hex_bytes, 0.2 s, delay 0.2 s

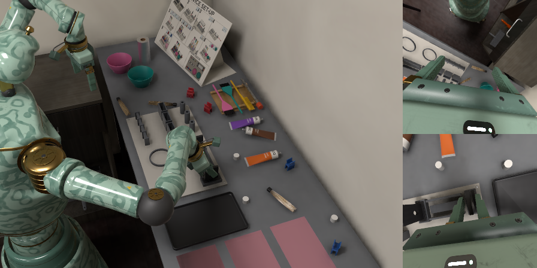R 39 1100 938, 47 87 17, 34 0 -94, 25. L -386 873 1147, 0 100 0, -60 0 80, 110. Base. Camera 1160, 0 70 71, 100 0 0

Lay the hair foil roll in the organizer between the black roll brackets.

8768116C17FD7CC82FC4B800800800800800800000800800800
